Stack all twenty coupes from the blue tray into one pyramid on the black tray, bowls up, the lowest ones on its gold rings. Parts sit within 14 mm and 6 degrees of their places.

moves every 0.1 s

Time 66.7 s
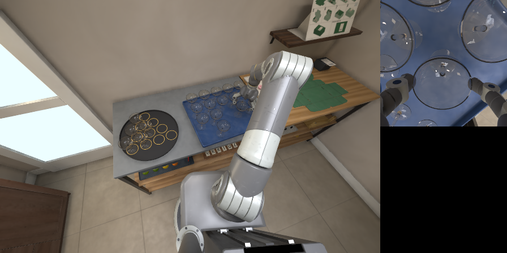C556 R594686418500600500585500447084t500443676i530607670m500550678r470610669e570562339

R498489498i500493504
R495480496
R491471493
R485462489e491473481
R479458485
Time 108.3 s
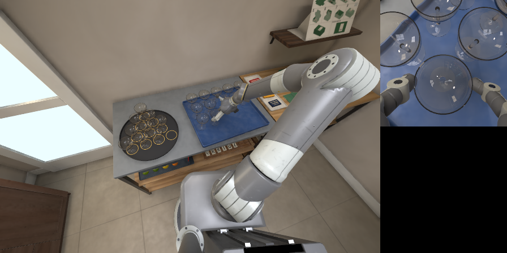C556 R546686400463591521550500587084t500445676i530621660m500551678r470625656e586551319

Rt500501500i500498502m500493499r500493506
Rt500502500i500495504r500493506
Rt500506500i500494504m500492500r500492506
Ri500495504r500492506
Ri500493505r500492506
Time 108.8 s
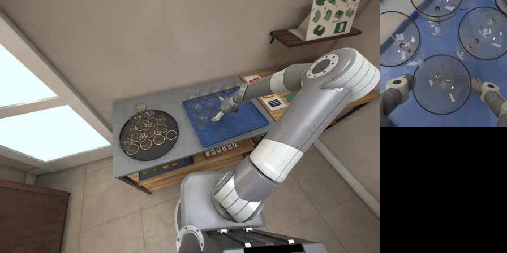C556 R546686400463591521550500587083t500443676i530614666m500549678r470615665e586551319

R500499500i500493505r500492505
R501495500i500497502m500492499r500492505
R502488499i500498501r500493504e502495492
R504478498r500493504
R507468497i500498501
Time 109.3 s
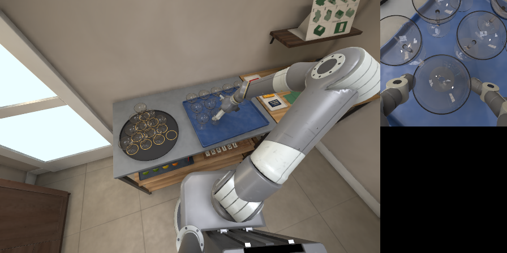C556 R547682399464591521550500586082t500443676i530608670m500549678r470604672e586548316

R511459496500499500500i500497502
R512453495500498500500
R507452492500497500500
R498454489500497501500
R482462486499497501500
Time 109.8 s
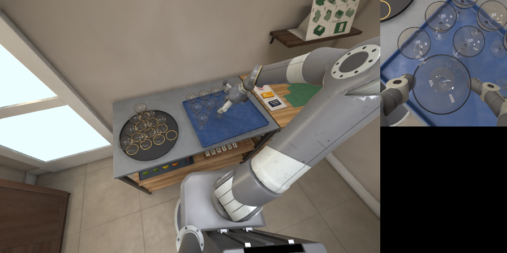C556 R551659396463591521548499588082t500443676i530605672m500549678r470601674e579536301

R468471484499497500500
R458481483499496500500
R453489483500496501500
R452495484500496501500e482491493
R452498484500496500500e484493496
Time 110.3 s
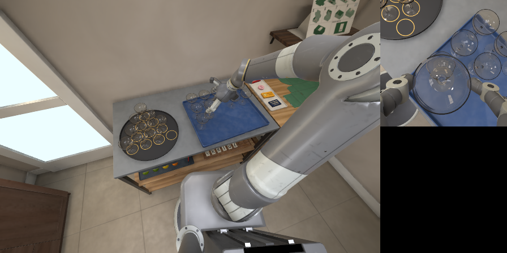C556 R529647386462591518542500591082t500443676i530605672m500549678r470601674e566528293

R451501484500496500500e484495499
R451504484499496501500
R452509485499496501500
R454513487500496501500
R455519487500497500500
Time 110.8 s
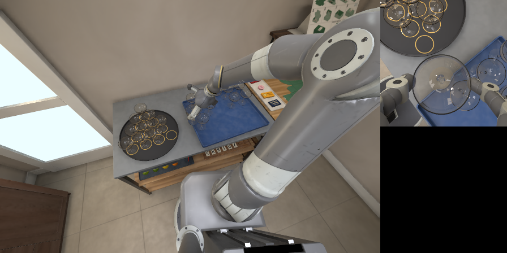C556 R502651377460591514535500594082t500443676i530605672m500549678r470601674e559527296

R457525489500497500500
R460530490500497501500
R463533492501497501500
R466534494501498500500
R468535494500498500500
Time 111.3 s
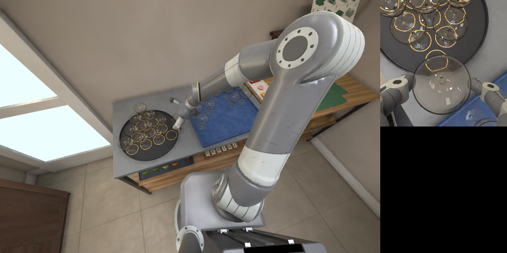C556 R481668372460591512530500596082t500443676i530605672m500549678r470601674e552533313

R473531496
R480525498
R487517498
R492511499501500500500
R497505500
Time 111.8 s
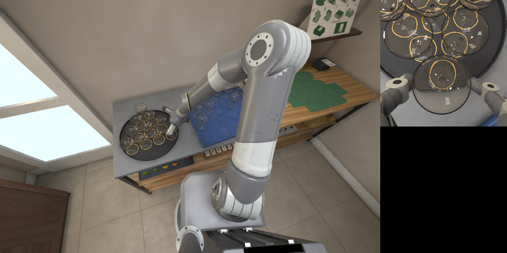C556 R470681370459591512528500596082t500443676i530605672m500549678r470601674e545539324

R500501500
hold
hold
R497506501
R495513502
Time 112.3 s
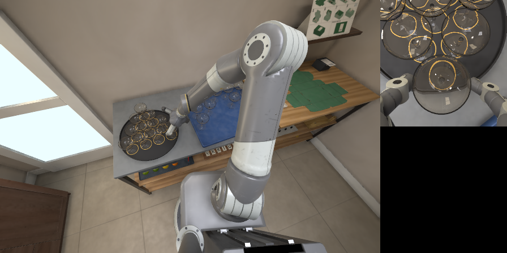C556 R470682371459591512528500596082t500443676i530605672m500549678r470601674e544540325

R495512502
R498506501t500504500m500494500
R500502499500500499500t500501500m500498500
R500500499500500498500t500499500m500501500
Rt500498500m500502500
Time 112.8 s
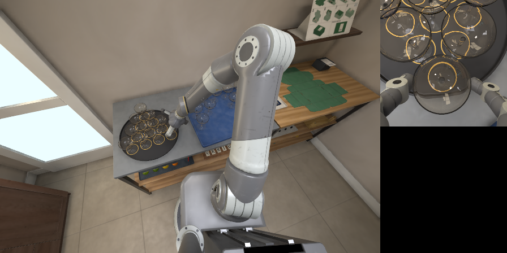C556 R468686371461591512528500596084t500443676i530605672m500550678r470601674e540542328

Rt500496500m500503500
Rt500495500m500504500
R501499500i500510494m500508500r500512493
R502496499t500499500i500512491r500516490
R503490498i500515489r500516489
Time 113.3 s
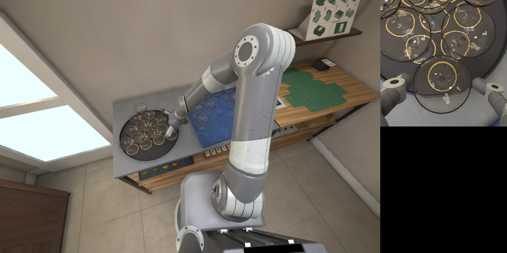C556 R469685371461591512528500596096t500438676i530612667m500557678r470610668e541541327

R503482499i500511491r500513490
R504475500500501500500t500499500i500507494m500502500r500509493
R513473504499503499500i500503497m500502500
R524475508499506499500i500503497r500502498
R533481511499511499500t500499500r500501499
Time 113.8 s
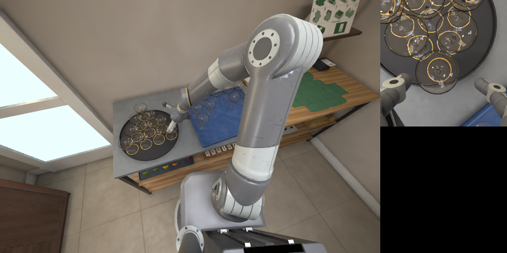C556 R475673372463592514533500594099t500438676i530620661m500560678r470624658e544534316

R536486512498516498500
R534491512498518497500i500503497r500503497
R531495511498518496500i500503497
R530498511498518497500i500503497
R529498511498518497500i500503497
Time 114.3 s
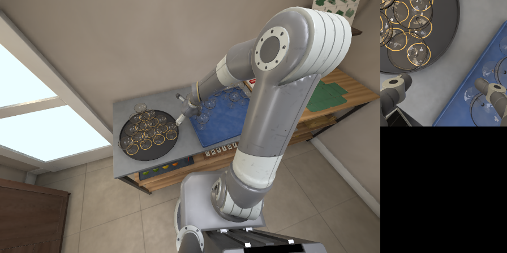C556 R492668378472594520559500581100t500438676i530617663m500560678r470622659e543529307

R530500511498518497500
R530501511498518497500i500505496
R531504511497518497500e496501502
R533506513497518497500i500506495
R534511513498516498500i500505496
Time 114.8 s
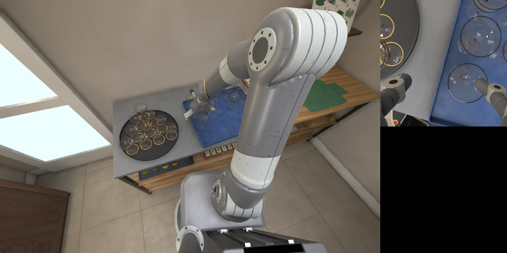C556 R511669386485596524585500553100t500437676i530620661m500560678r470622659e540529307

R531514511498512498500i500504496
R524513508499507499500
R515510506i500502498
R508506502
hold
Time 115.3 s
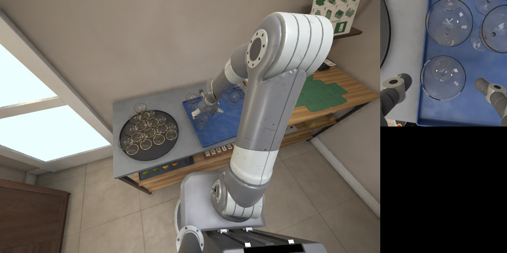C556 R522675390489597523591500542100t500437676i530624657m500560678r470622659e542532313

hold
hold
R500513500t500501500m500499500r500503498
R500526500t500504500i500497503m500495500r500501499
R500526500t500503500i500501500m500497500r500502498
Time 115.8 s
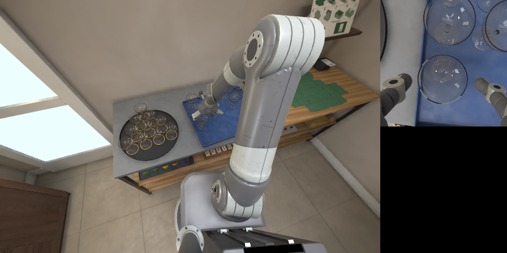C556 R522681390489597523591500542098t500438676i530624657m500559678r470623658e542534317

R500517500t500511500m500490500
R500508499i500501499m500488500
Rt500508500m500489500
Rt500497500i500499500m500498500r500499501
Rt500499500i500497503m500494500r500494505
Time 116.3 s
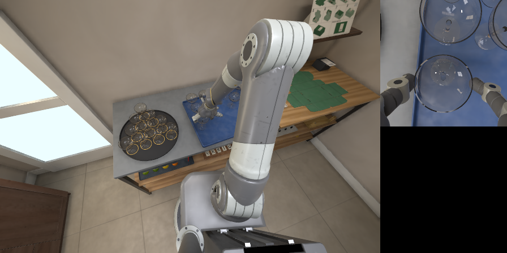C556 R522686390489597524591500542085t500444676i530623659m500552678r470625657e542536320

Ri500494505r500493506
Rt500505499i500494505m500492499r500492506
Ri500494505r500492506
Rt500506500i500495504r500492506
Rt500506500i500496503r500492505
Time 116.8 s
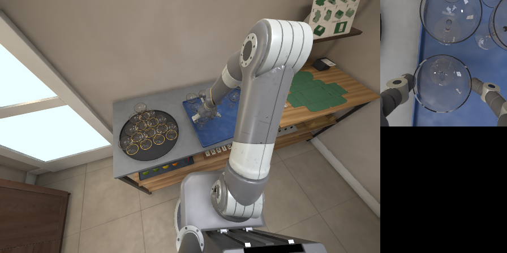C556 R522686390489597524591500542084t500443676i530614666m500550678r470613666e541536320

R500499500r500492505
R499494499m500492500r500493504
R498487498r500493504
R495478495
R491470490
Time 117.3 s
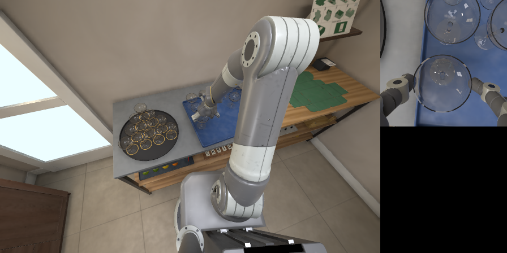C556 R521680388489596524591500542084t500444676i530611668m500551678r470602673e541533316

R483463486
R475460483
R469461483499499500500
R465464485
R461468487499499500500
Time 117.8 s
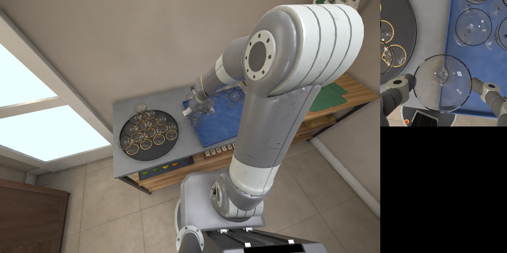C556 R507660380489597524590500543084t500444676i530611668m500551678r470601673e535524296

R458471487500498500500
R454476486500498500500
R452481486
R451486487499498500500
R450489487
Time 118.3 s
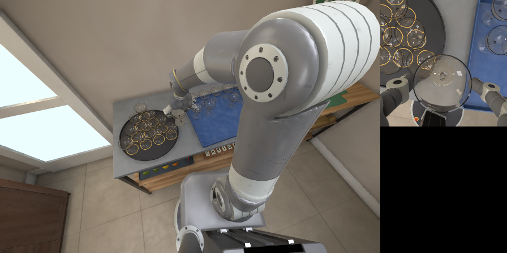C556 R482648372489597523589499545084t500444676i530611668m500551678r470601673e530522288

R449493486500499501500
R449494486500498501500
R449495487
R450497487
R449498487500498501500e484507513
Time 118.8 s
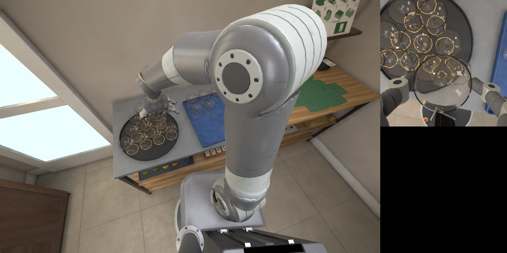C556 R457645365488597523588500547084t500444676i530611668m500551678r470601673e522524291

R449499486
R450500487
R449502486500499500500
R450506486
R453509488500499501500
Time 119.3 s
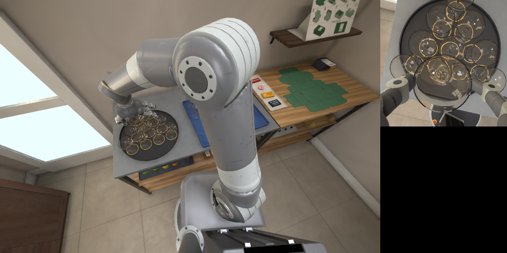C556 R429645357488597522587499549084t500444676i530611668m500551678r470601673e508530298

R462513490
R472515492
R483514495
R491510498
R497505499
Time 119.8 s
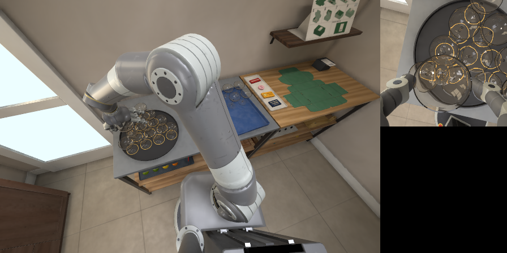C556 R412653353488597522587500549084t500444676i530611668m500551678r470601673e498536302

hold
hold
hold
hold
R501507500
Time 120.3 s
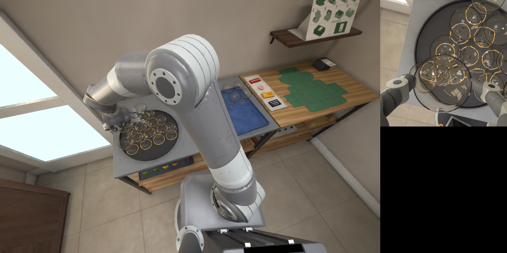C556 R412654353487597522587500549084t500444676i530611668m500551678r470601673e498536302

R501513499
R501512499
R500506500t500504500m500494499r500499500
R501502501500500499500t500501500m500498500
R501500501499500499500t500499500m500501500r500501500
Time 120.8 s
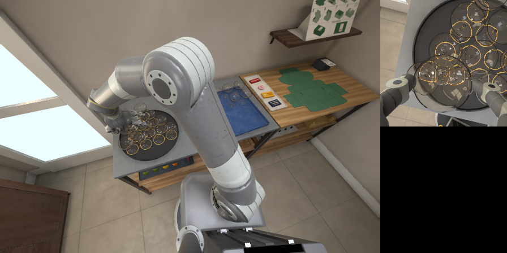C556 R412658353488597522587500550084t500444676i530611668m500551678r470600674e496538303

Rt500498500m500502500r500501500
Rt500496500m500503500
Rt500495500m500504500
R500499500t500495500i500506495m500506500r500511493
R500496500t500498500i500507495m500505500r500516490
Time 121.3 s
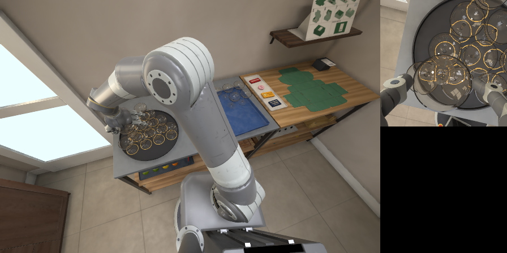C556 R412658353488597521587500550094t500439676i530612667m500556678r470603672e496538303

R499490499r500516489
R500481499r500513490
R502475500t500499500i500505496m500503500
R513476507i500505496r500505495
R525480514i500505496r500503498
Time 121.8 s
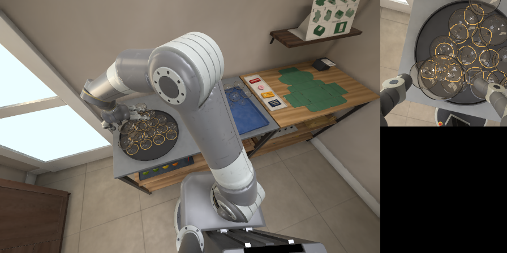C556 R413650353488597522587500550099t500438676i530617663m500560678r470622659e501534301

R537487521499502500500t500499500i500505495
R544493524498505499500i500505496
R547499526498507499500i500505496e521493503
R546503526499509499500e519495504
R547506526498510499500i500503497
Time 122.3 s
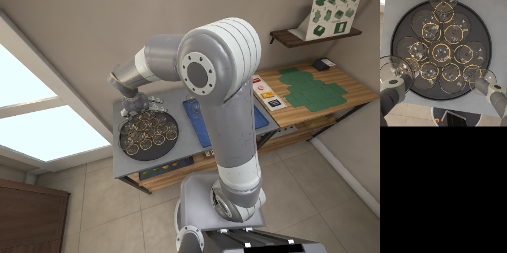C556 R437646367491597521591500541101t500437676i530624658m500561678r470625657e512530301

R547507526498510499500i500501499
R546509526498511499500
R547510526498512499500
R547510526498512499500
R546510525498513499500
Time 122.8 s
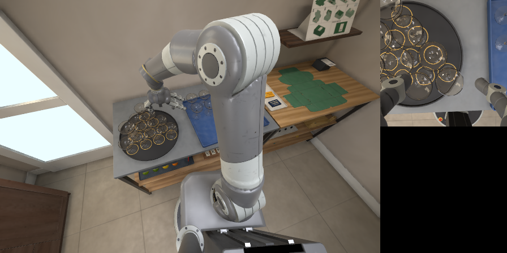C556 R463650382496598518598501520101t500437676i530625657m500561678r470624657e519530304

R545510525498513499500
R546510526498513499500
R546511526498513500500
R547512526498513500500
R546511526498512500500
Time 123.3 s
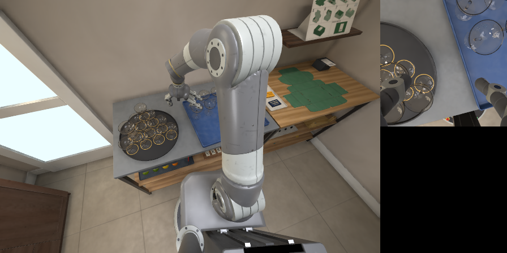C556 R488656396500599514600501495101t500437676i530625657m500561678r470624657e523533312

R545511525498512500500
R546512525498512500500e513511520
R546512525499510500500e515512521
R546513526499510500500
R545515525499509500500
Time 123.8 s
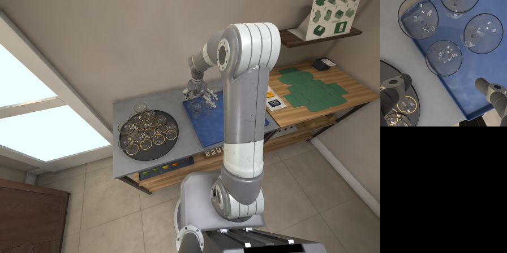C556 R513663410502599510597500474101t500437676i530625657m500561678r470624657e530539324

R544517524499508500500
R542518523499506500500
R536518519500504500500
R527517515
R517513510
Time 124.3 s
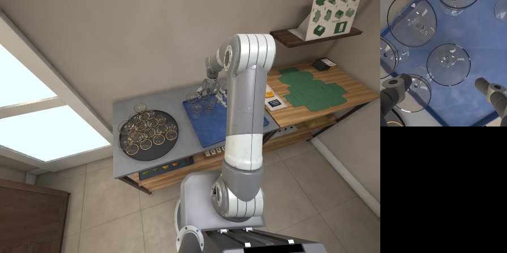C556 R533673422503600508594500465101t500437676i530625657m500561678r470624657e537548335

R510509506
R505504502
hold
hold
hold
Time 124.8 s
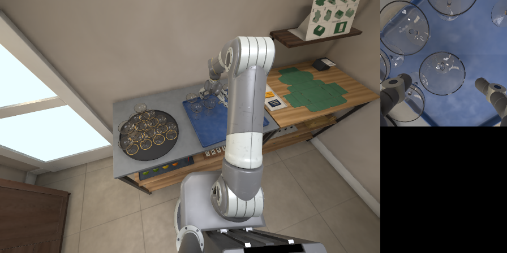C556 R536675423503600508594500465101t500437676i530625657m500561678r470624657e538550336

R500514501
R500526501t500503500i500497502m500495500r500498501
R500526500i500499500m500498500r500500499
R500517500t500511500i500501499m500490500r500501499
R500508499t500510500m500489500
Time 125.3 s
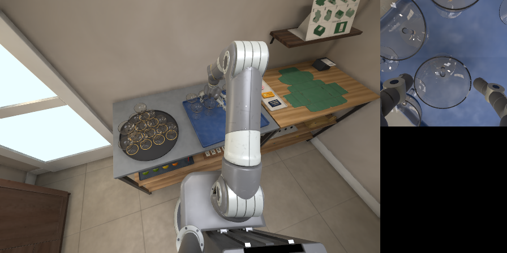C556 R536685423503600508594500465093t500441676i530624657m500557678r470624657e538555340

Rt500509500m500489500
Rt500496500i500499501m500500499
Rt500498500i500495505m500495499r500495505
Rt500499500i500493506r500493506
Rt500505500i500493506m500491500r500493506
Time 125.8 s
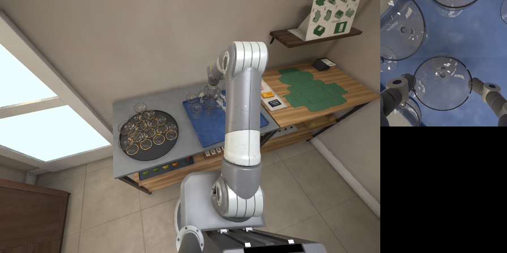C556 R536686423503600508594500465085t500443676i530623659m500551678r470623659e537555341

Rt500506500i500492506r500492506
Ri500492506r500492506
Rt500506500i500492506r500492506
R500499500i500492505r500492505
R501495500m500492499
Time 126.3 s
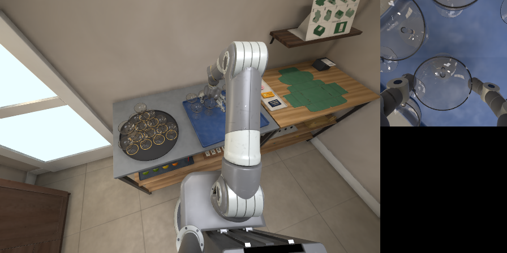C556 R536686423503600508594500465083t500444676i530609669m500550678r470609669e537555341

R503489499i500496502r500496502e505494495
R506478498i500495503r500495502
R508469496
R511460494500498500500i500496502r500496502
R513454492499495500500
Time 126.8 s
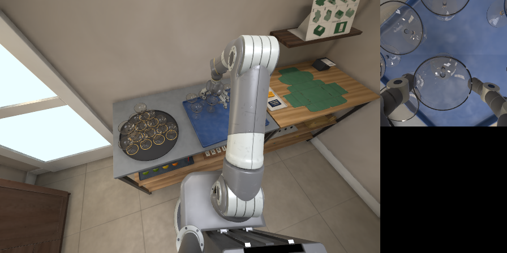C556 R540672422503600509594500466083t500444676i530602673m500550678r470602673e540548334

R507450491499493500500
R496451490500492500500
R479459487500492500500
R465469486499491500500
R455481486499490500500
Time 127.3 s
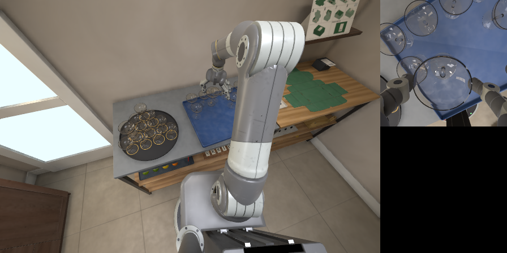C556 R534649416501600509598500481083t500444676i530601673m500550678r470600673e539537321

R450489486499489500500e489493489
R449493486499489500500e489495492
R450495486500489500500e488496493
R449496486500488500500
R448497486500487500500
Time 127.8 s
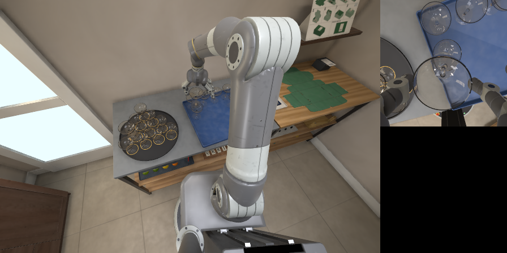C556 R506645407500600509600500502083t500444676i530601673m500550678r470600673e532534316

R449498487500487501500
R449499487499488501500
R449499487499488500500
R448499487500488500500
R448499486500488501500
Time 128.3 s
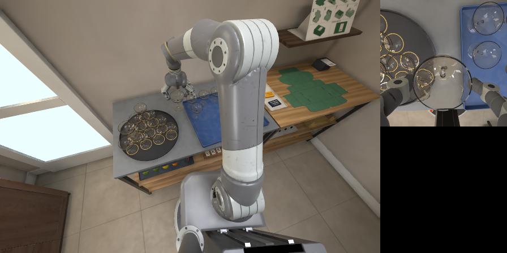C556 R478645400498600508597500526083t500444676i530601673m500550678r470600673e523535316

R450499486500488501500
R449499487500488501500
R448500487500489500500
R449501486501490500500e482510507
R449502486501491501500
